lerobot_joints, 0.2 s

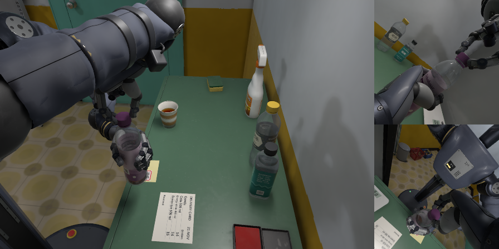R joints 110 -1 -99 72 -35 105 60, 402 55 1172, -1 4 -100, -97 -23 0, 24, tips 9 27 124, 24 65 125, 5 67 126, -10 43 56, -22 42 50. L joints 39 57 -87 132 116 38 15, 406 25 1060, 19 -98 -1, -98 -19 -6, 24, tips 16 -28 122, 21 -70 124, 4 -63 123, -12 -66 121, -27 -76 109. Torso joints 764. Camera 594 -354 1506, -10 76 -65, 99 11 -2
{"right_j1.pos": 110.0, "right_j2.pos": -0.8, "right_j3.pos": -99.2, "right_j4.pos": 72.0, "right_j5.pos": -35.4, "right_j6.pos": 105.3, "right_j7.pos": 60.3, "right_grip.pos": 25, "right_thumb_x.pos": 8.8, "right_thumb_y.pos": 27.0, "right_thumb_z.pos": 123.6, "right_index_x.pos": 23.8, "right_index_y.pos": 64.7, "right_index_z.pos": 125.4, "right_middle_x.pos": 5.3, "right_middle_y.pos": 66.8, "right_middle_z.pos": 125.6, "right_ring_x.pos": -9.9, "right_ring_y.pos": 43.5, "right_ring_z.pos": 55.6, "right_little_x.pos": -22.1, "right_little_y.pos": 41.9, "right_little_z.pos": 50.5, "left_j1.pos": 38.8, "left_j2.pos": 57.0, "left_j3.pos": -87.0, "left_j4.pos": 131.8, "left_j5.pos": 116.4, "left_j6.pos": 38.3, "left_j7.pos": 15.4, "left_grip.pos": 25, "left_thumb_x.pos": 15.8, "left_thumb_y.pos": -27.9, "left_thumb_z.pos": 122.2, "left_index_x.pos": 21.3, "left_index_y.pos": -70.3, "left_index_z.pos": 124.1, "left_middle_x.pos": 4.3, "left_middle_y.pos": -63.2, "left_middle_z.pos": 122.5, "left_ring_x.pos": -12.3, "left_ring_y.pos": -66.0, "left_ring_z.pos": 121.5, "left_little_x.pos": -27.4, "left_little_y.pos": -76.5, "left_little_z.pos": 108.8, "t1.pos": 763.9}

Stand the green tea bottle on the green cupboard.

{"right_j1.pos": 109.9, "right_j2.pos": -1.3, "right_j3.pos": -99.0, "right_j4.pos": 71.7, "right_j5.pos": -35.8, "right_j6.pos": 106.0, "right_j7.pos": 59.2, "right_grip.pos": 28, "right_thumb_x.pos": 9.8, "right_thumb_y.pos": 25.0, "right_thumb_z.pos": 123.6, "right_index_x.pos": 23.8, "right_index_y.pos": 67.7, "right_index_z.pos": 125.5, "right_middle_x.pos": 5.3, "right_middle_y.pos": 68.8, "right_middle_z.pos": 125.6, "right_ring_x.pos": -10.0, "right_ring_y.pos": 43.7, "right_ring_z.pos": 55.5, "right_little_x.pos": -21.5, "right_little_y.pos": 42.0, "right_little_z.pos": 51.3, "left_j1.pos": 38.6, "left_j2.pos": 56.7, "left_j3.pos": -87.2, "left_j4.pos": 132.2, "left_j5.pos": 117.3, "left_j6.pos": 39.5, "left_j7.pos": 14.1, "left_grip.pos": 9, "left_thumb_x.pos": 17.4, "left_thumb_y.pos": -49.9, "left_thumb_z.pos": 116.3, "left_index_x.pos": 20.9, "left_index_y.pos": -57.4, "left_index_z.pos": 122.0, "left_middle_x.pos": 4.3, "left_middle_y.pos": -63.2, "left_middle_z.pos": 122.5, "left_ring_x.pos": -12.4, "left_ring_y.pos": -66.8, "left_ring_z.pos": 121.5, "left_little_x.pos": -27.4, "left_little_y.pos": -73.3, "left_little_z.pos": 109.0, "t1.pos": 763.9}
